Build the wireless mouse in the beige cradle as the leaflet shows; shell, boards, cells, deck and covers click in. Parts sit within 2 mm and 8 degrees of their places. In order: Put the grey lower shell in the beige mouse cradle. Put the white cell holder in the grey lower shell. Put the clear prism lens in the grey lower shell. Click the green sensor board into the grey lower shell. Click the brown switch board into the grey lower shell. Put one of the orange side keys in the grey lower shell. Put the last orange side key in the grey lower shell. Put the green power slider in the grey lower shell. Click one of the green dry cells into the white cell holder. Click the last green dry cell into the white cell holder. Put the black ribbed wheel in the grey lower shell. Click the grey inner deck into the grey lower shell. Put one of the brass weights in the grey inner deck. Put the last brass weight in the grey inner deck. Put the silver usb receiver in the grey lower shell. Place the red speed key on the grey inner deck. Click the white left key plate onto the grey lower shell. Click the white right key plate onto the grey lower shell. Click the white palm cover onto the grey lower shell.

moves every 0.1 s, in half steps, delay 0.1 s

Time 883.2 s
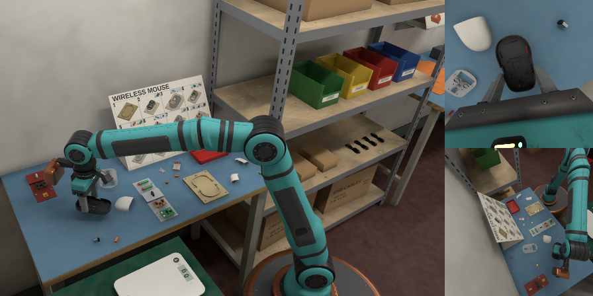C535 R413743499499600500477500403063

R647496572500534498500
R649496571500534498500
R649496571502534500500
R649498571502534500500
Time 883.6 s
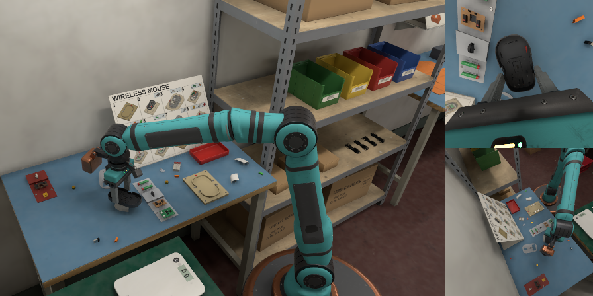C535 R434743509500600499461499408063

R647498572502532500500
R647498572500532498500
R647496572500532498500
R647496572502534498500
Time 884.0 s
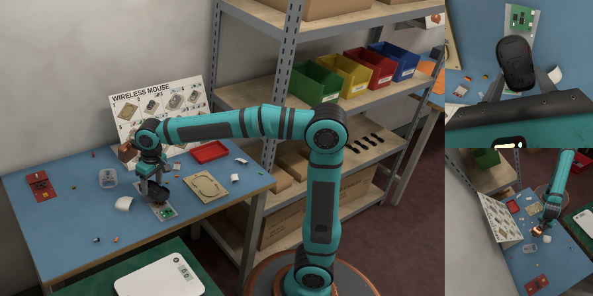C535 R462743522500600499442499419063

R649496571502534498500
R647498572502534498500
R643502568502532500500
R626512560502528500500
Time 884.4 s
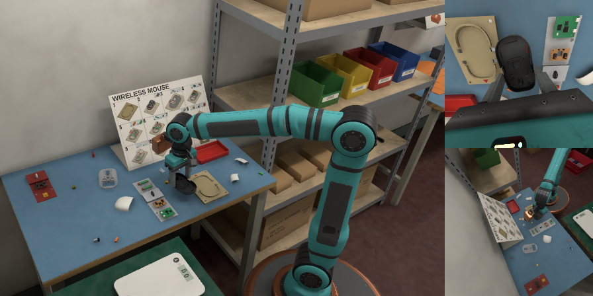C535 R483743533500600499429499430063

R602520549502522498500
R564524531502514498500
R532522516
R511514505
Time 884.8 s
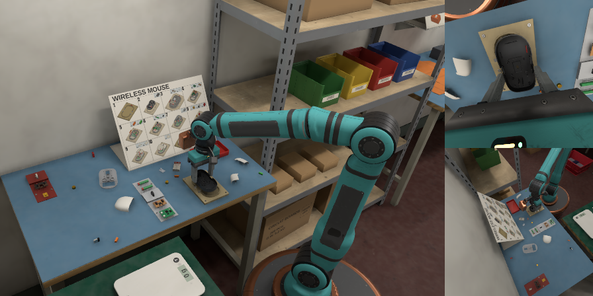C535 R502747542500600500419500441063

R504508502500500500500
R502502500500500500490
hold
hold
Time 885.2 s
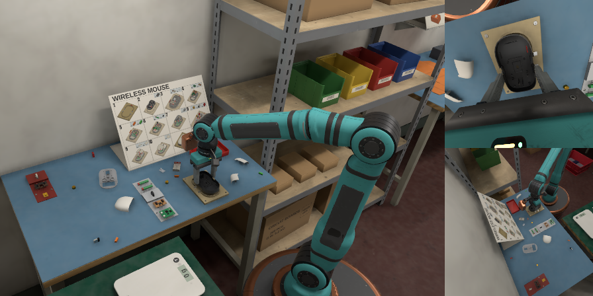C535 R502748542500600500419500442065

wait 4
R500500498
hold
hold
hold
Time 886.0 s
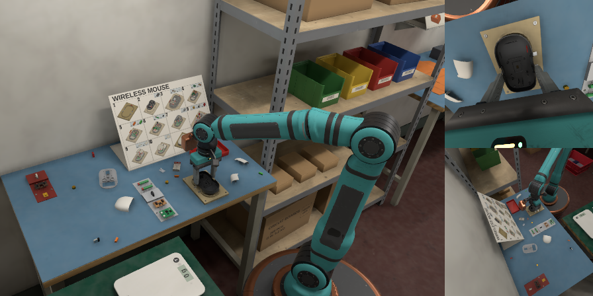C535 R502749542500600500419500442065

hold
R502502498
R500508498
R500510498
R500512498
R500508500
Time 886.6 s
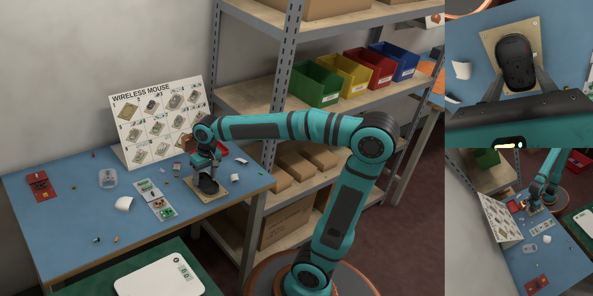C535 R502750542500600500419500442065

R502508500
hold
hold
hold
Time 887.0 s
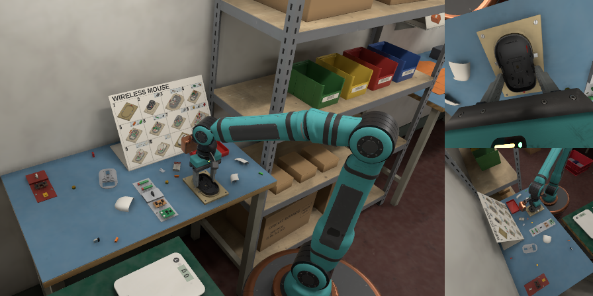C535 R502752542500600500419500442065

R500506498
R500512498
R500518498
R502524498
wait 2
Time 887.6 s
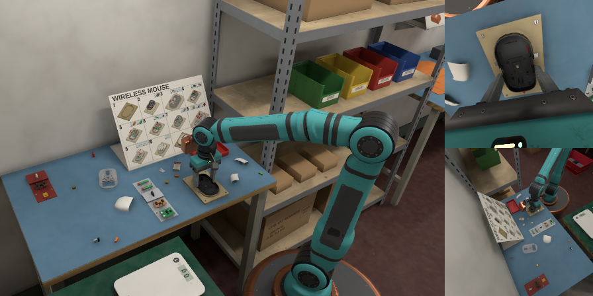C535 R502752542500600501419501442066

R502512498
R502506498
R502498498
R502492498
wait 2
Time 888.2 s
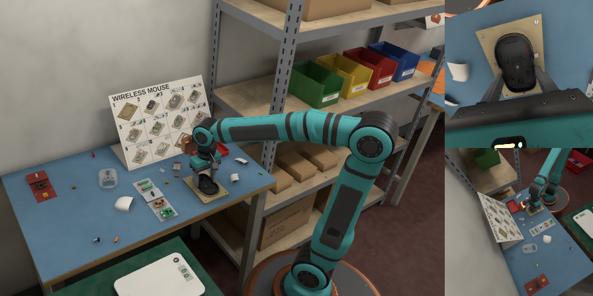C535 R502752542501600501419501442065

hold
R500492498498502500510
R500492498498502500509
hold
hold
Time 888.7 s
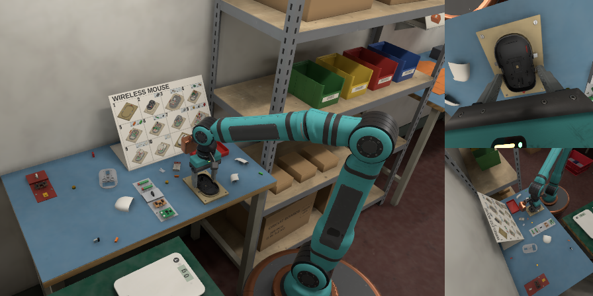C535 R502751542500600500418500442074

R502490500
R502474498
R493458507502490502500
R476448523504476504500
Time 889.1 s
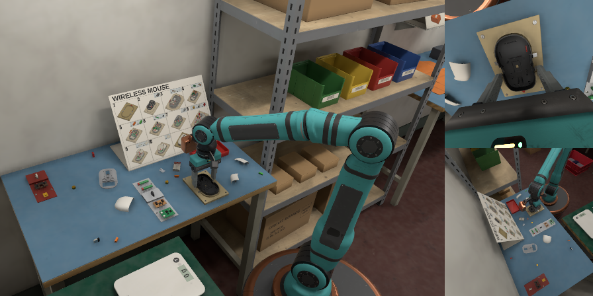C535 R502750542501600500418500442074

R451454548507450507500
R422466575509426511500
R402482594510406515460
R393494601510398517460
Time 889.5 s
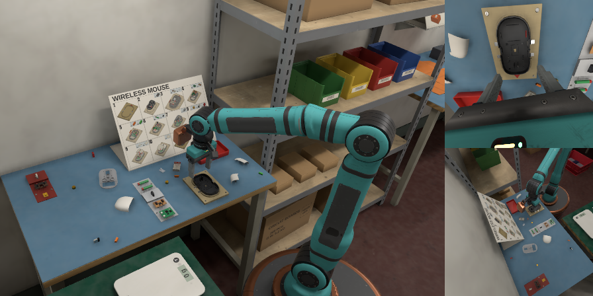C535 R495743548497600502434500425074

R400508594508404519460
R416522578506418517465
R442530555504444514500
R467528530501468508500
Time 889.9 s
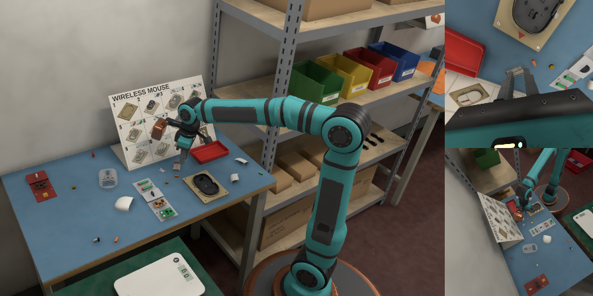C535 R478744564486599502483500401014

R489520511
R498512500
hold
hold
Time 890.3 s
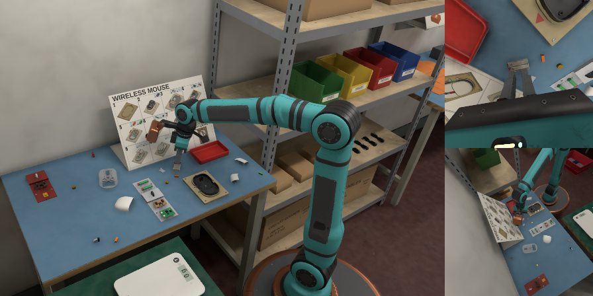C535 R474748568483598500497500400014

hold
hold
R500516500
R500532500
R500540500
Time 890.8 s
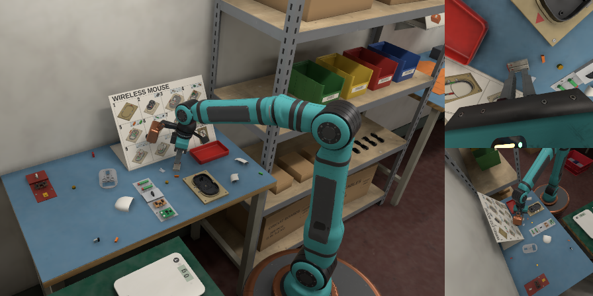C535 R474749568482598500497500400014

R500532498
R500518498
R500508498502500500515
hold
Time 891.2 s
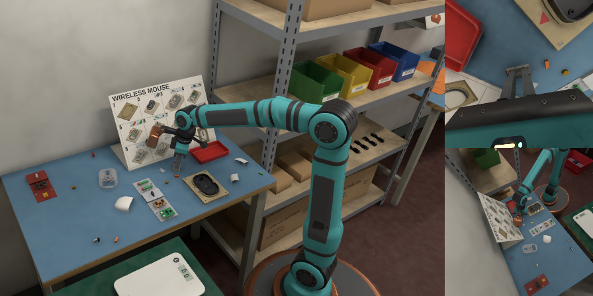C535 R474755568483598500497500400014

hold
R502498500500500500500
hold
hold
R502478498500498500500
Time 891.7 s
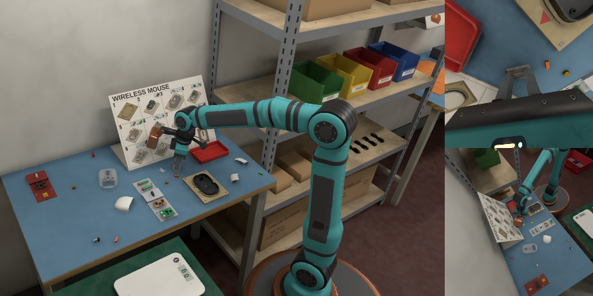C535 R474755568483598501497500400026

R505456493500492500500
R516438482500472500500
R531438468500446500500
R545452451500418500500
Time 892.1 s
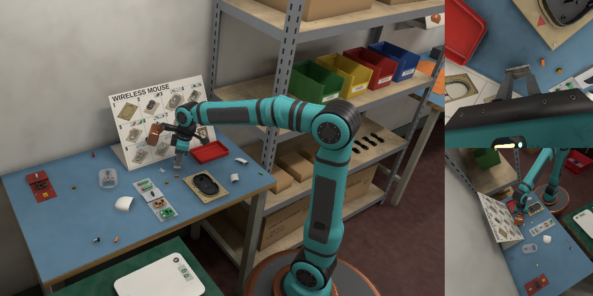C535 R476748565483599499510500401026

R557472439500396500500
R565488432500384500500
R568496430500378500500
R568498430498378498500
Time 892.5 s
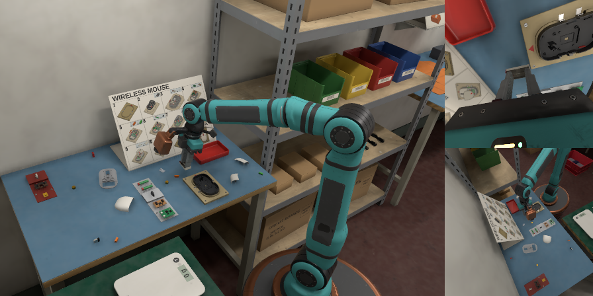C535 R484744557486599491560501420026

R570498429498378498500
R570498429498378498500
R571498431500378498500
R571500433500378498500
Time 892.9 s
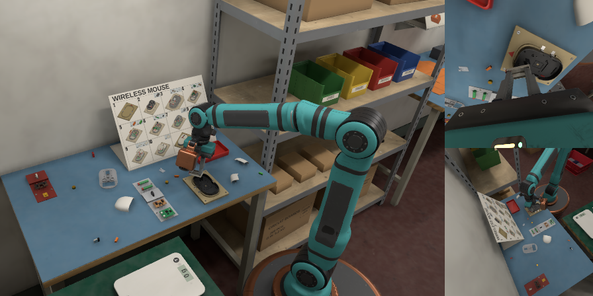C535 R495744545495599484597501478026

R569502436500382498500
R560506445498396498500
R549510456498416498500
R531516472500446498500
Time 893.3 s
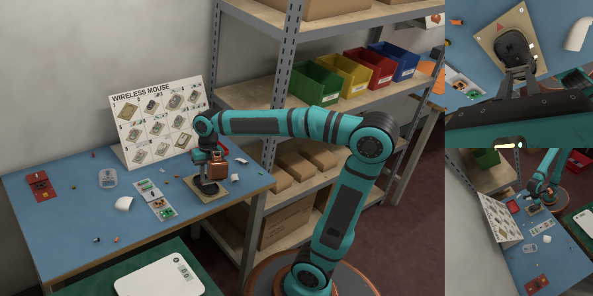C535 R507745534507599485588501547026

R518518484500472498500
hold
R504506498
R502500500
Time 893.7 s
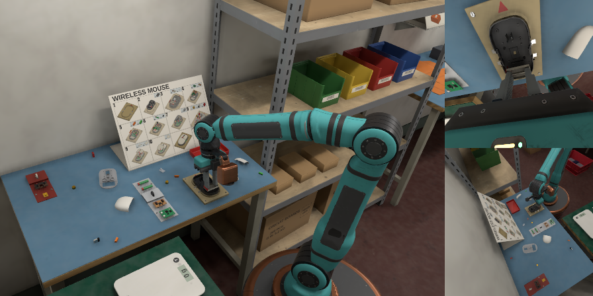C535 R509747532510598486582500557026

hold
hold
R502508500
R502518500
R502522500
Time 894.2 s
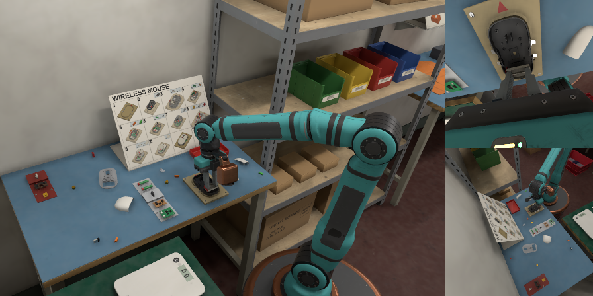C535 R509748532510598486582500557026

R502516500
R502510500
R502508500
hold
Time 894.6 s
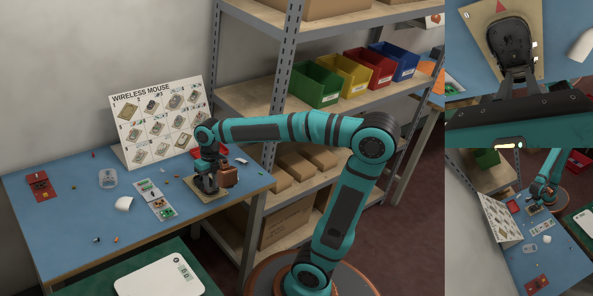C535 R509752532510598486582500557026

hold
hold
hold
R502498498500500500490
R502498498500500500490
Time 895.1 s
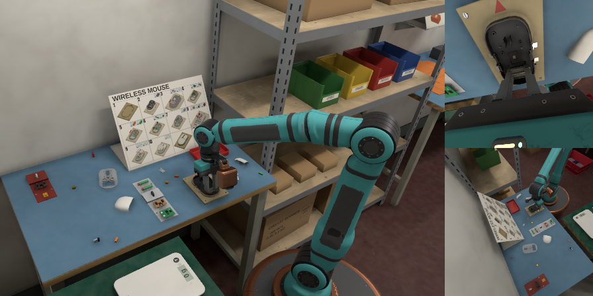C535 R509752533510598486582500557025

hold
hold
R500488500
R500472500
R491456507502498502503
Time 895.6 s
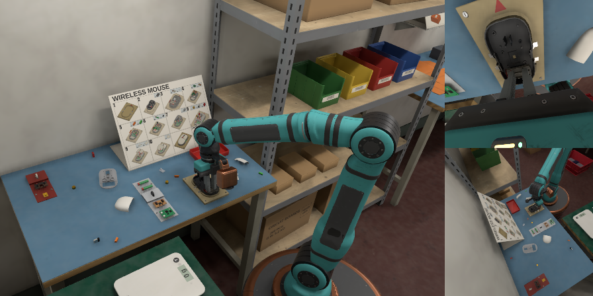C535 R509752532510598486582500557016

R472446517502494504500
R438452537505488505500
R404464555509482505500
R378480573511478507500
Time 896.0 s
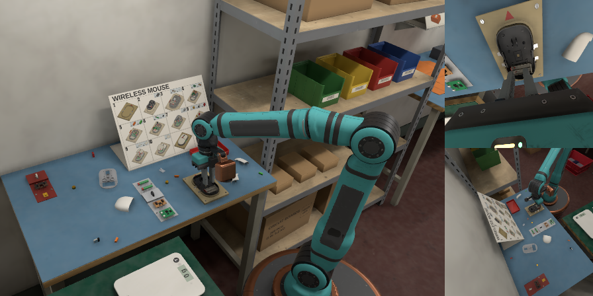C535 R505744535509599487580501559019

R362490578511476509500
R358498581511476511500
R358502581512476513500
R370510575512478513500
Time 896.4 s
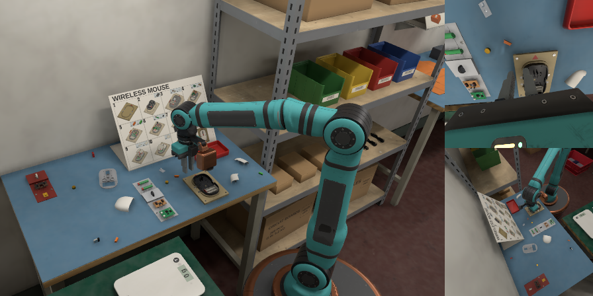C535 R480742549506600494571500571019

R391522565509482511500
R423530545507486507500
R457530525
R483522510
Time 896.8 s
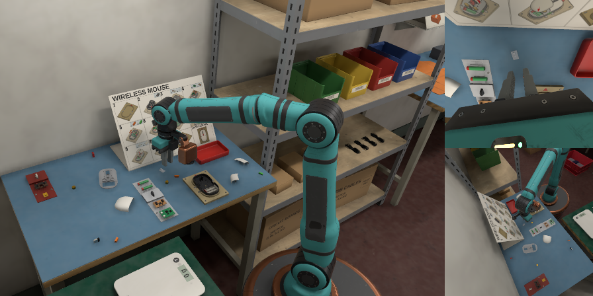C535 R464745559501600499564500577019

hold
R502504500
hold
hold
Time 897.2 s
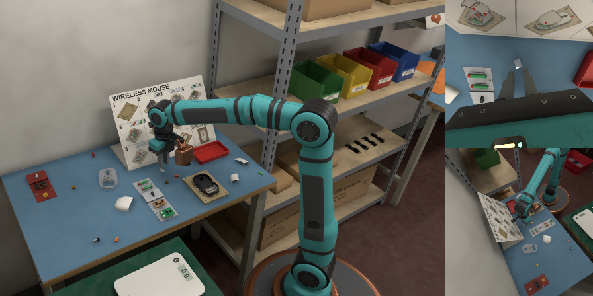C535 R461748560500600500562500578019

hold
hold
R496508502502498500500
R493518505506496497500
R491532505505494495500
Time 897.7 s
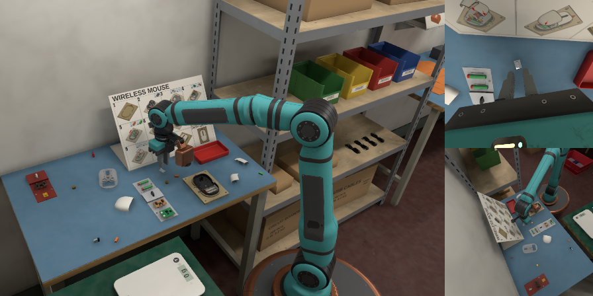C535 R461749560500600500562499578019

R493538505505494495500
R496532502
R500520502
R502508500
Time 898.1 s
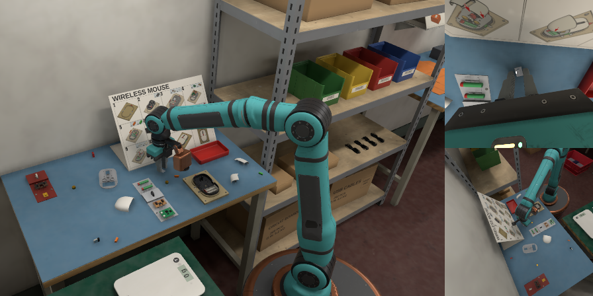C535 R460755561503600503560496580019

R502502500
hold
hold
R500498500500500500481
hold
